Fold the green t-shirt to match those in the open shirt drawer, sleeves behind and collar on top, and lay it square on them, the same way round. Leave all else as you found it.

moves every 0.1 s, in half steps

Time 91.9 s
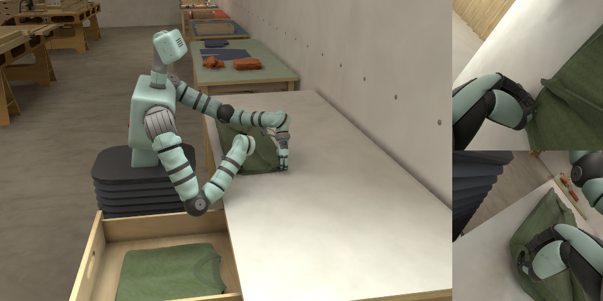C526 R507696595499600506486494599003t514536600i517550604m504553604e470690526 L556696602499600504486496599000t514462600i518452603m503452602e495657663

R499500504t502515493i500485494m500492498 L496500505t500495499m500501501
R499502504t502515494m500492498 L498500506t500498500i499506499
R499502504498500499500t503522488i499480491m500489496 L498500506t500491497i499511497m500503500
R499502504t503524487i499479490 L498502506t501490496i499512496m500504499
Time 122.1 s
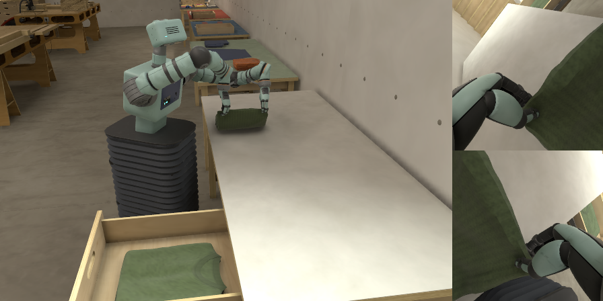C526 R492664690470589534528542414002t516534603i518549605m503548605e469583634 L543664696498599513486487598002t514467603i518452606m505452605e507645771

R496462499500500497500e487460510 L494460500e493444502
R496454499e484456510 L497454497e493440499
R497448497e484452510 L498446499e493436499
R497448497e485456508 L498446499e493440499
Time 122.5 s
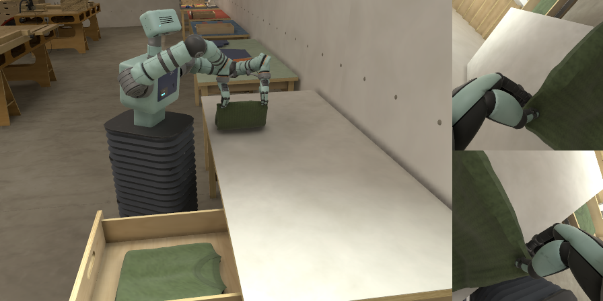C526 R491653690471590534529542414002t516534603i518549605m503548605e465572637 L543653697498599513486487598002t514467603i518452606m505452605e505631772

R498454499e488460508 L498452499e493448496
R498458499e491464508 L498460499501500498500e493452496
R496458499e492464506 L498458499e493452496
R497458497500500500500e492464506 L497456500e493454496
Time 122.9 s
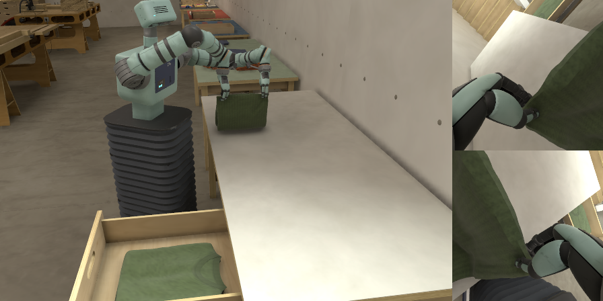C526 R491644690471590534529542414002t516534603i518549605m503548605e463563638 L543644697499599514486486598002t514467603i518452606m505452605e504619771

R497456497e492464506 L496456499e493454496
R496458499e492464506 L497458497e493454496
R497458500e492464506 L498458499e494454495
R498458499e493466505 L498458499e494456495
